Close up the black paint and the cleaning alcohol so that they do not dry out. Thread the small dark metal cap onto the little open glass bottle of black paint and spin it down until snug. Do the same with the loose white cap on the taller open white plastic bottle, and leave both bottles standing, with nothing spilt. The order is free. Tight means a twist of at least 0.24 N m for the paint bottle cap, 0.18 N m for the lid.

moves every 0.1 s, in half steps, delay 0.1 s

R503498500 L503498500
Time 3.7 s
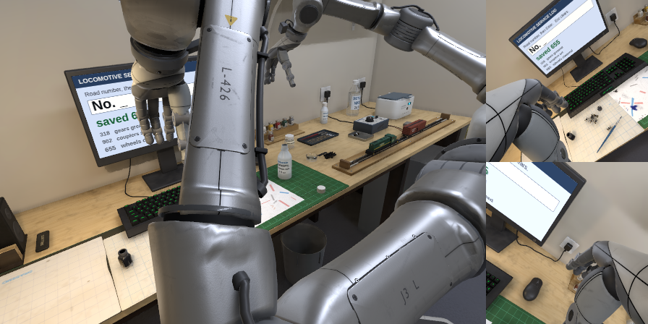C525 R527536479500600500444500583104t509490633i525612635m507613635r489613631e626503472 L469537351500600500556500417104t509510633i525388635m507387635r489387631e497550272

Li499500500m500502500
Li497500500m499521498r499511501
Li494500500m498547484r499545493
Li493500500m500558458r500563468
Lm501542454r501554444
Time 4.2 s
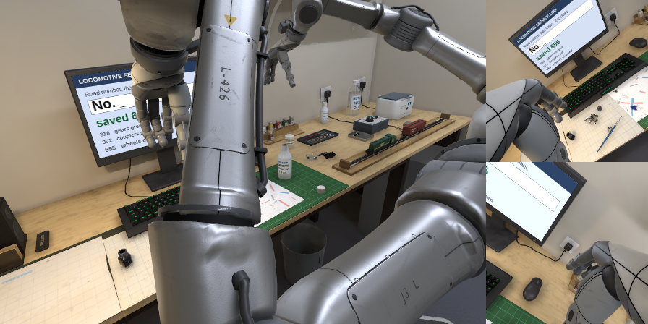C525 R526536479500600500444500583104t509490633i525612635m507613635r489613631e626503472 L469537351500600500556500417088t509510633i520388635m505423627r487417629e497550272

Li497500500m502518467r502525450
hold
Lm500502493r500500492
Lm500500495r500500497
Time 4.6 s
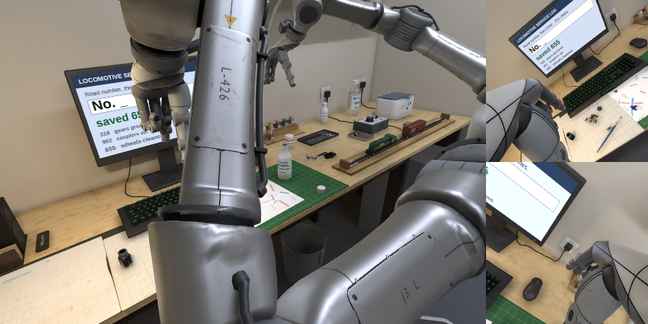C525 R526536479500600500444500583104t509490633i525612635m507613635r489613631e626503472 L469537351500600500556500417073t509510633i516388634m507453584r489457573e497550272

Lm500500496
Rr500489501
Rr499455493
Ri501500500r499437468
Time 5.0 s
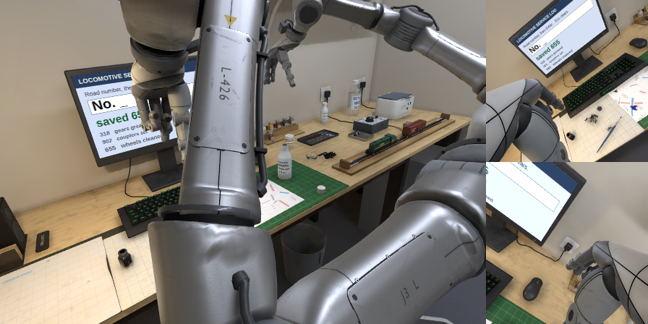C525 R526536479500600500444500583104t509490633i525612635m507613635r488596632e626503472 L469537351500600500556500417073t509510633i516388634m507453580r489457572e497550272

Rr500446443
Rr501475449
Rr501495472
hold
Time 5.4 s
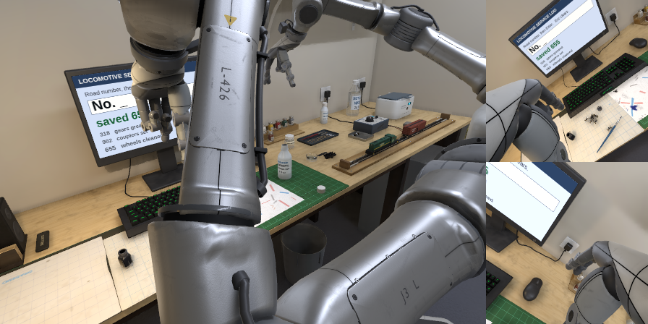C525 R526536479500600500444500583104t509490633i526612635m507613635r489543573e626503472 L469537351500600500556500417073t509510633i516388634m507453580r489457572e497550272

hold
hold
R504494498 L504492498
R504482498e496486499 L504482498e500484500
R504466498e496470499 L503466500e500468500
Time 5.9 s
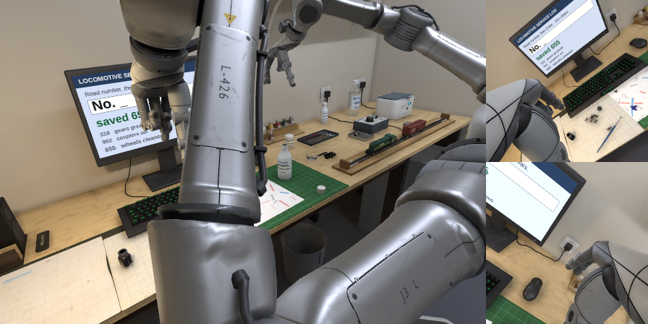C525 R527535478500600500444500583104t509490633i526612635m507613635r489543572e626503472 L469536351500600500556500417073t509510633i516388634m507453580r489457572e497550272

R504454501e496458499 L504454501e500456500
R504446501e495454496 L506444499e499448502
R503442500e494452495 L503442500e499446502
R504450498e494456498 L503450500e500452500
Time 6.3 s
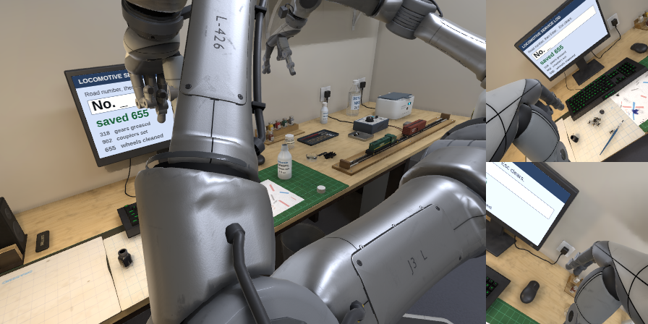C525 R527525479500600500444500583104t509490633i526612635m507613635r489543572e626495472 L469526351500600500556500417073t509510633i516388634m507453580r489457572e497541272

R503454500e496458499 L503452500e500454500
R503456500e496458499 L504454498e500456500
R503454500e496456499 L504454498e500454500
R504452498e496456499 L504452498e500454500
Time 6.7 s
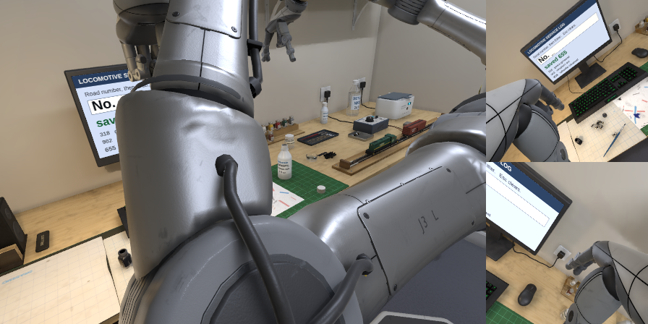C525 R526514478500600500444500583104t509490633i526612635m507613635r489543572e625483472 L469515351500600500556500417073t509510633i516388634m507453580r489457572e496529272

R504450498e496456499 L503450500e500450500
R503452500e496456499 L503452500e500452500
R504460501e497458500 L504460501e501460498
R504474501e496470502 L504474501e501472498
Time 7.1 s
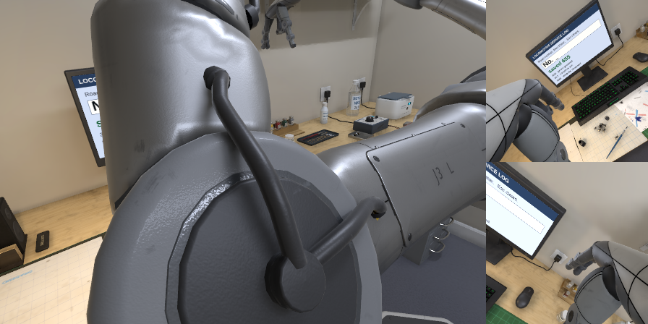C525 R526506478500600500444500583104t509490633i526612635m507613635r489543572e625475472 L469506351500600500556500417073t509510633i516388634m507453580r489457572e497521272

L503488500
hold
hold
hold
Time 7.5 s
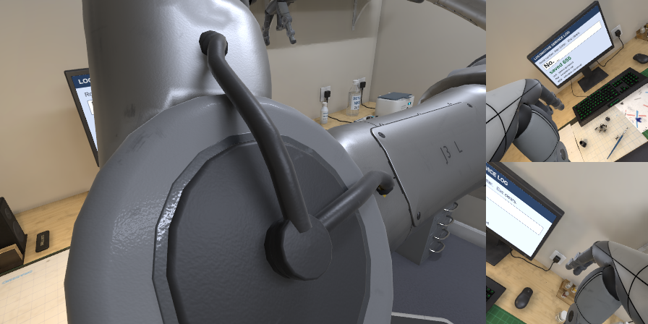C525 R526504479500600500444500583104t509490633i526612635m507613635r489543572e626471472 L469505352500600500556500417073t509510633i516388634m507453580r489457572e497518272

R504496498
hold
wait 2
R497508488492506504500t501505501i500497501m500497500 L500510507t501495501i500507501
R489518477482512507500t501508501i500493501m500494500 L495528516t501492501i500510501
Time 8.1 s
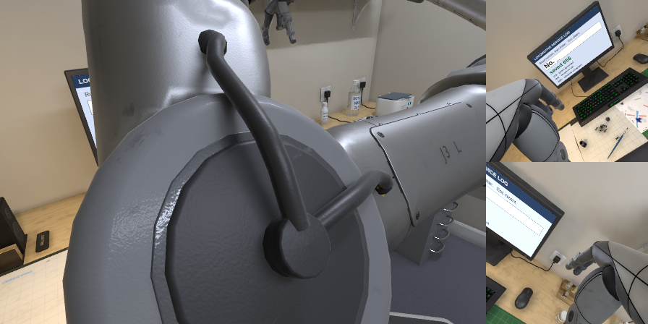C525 R526504478499600498445501584104t509491633i526612635m507612635r489543572e625472472 L469505352500600500556500417072t509509633i516390635m507453580r489457572e497518272

R477536463469518512500t502510500i500490500m500491500 L488554531t502490501i500512501
R468550452459524515500t502510500i500490500m500490500 L481574543t502490500i500510500
R462560440450530518500t502510500i500491499m500489500 L476584550502502501500t502490500i500510497
R460564433446534520500t502510500i500491500m500489500 L477586548t502491497i500511494
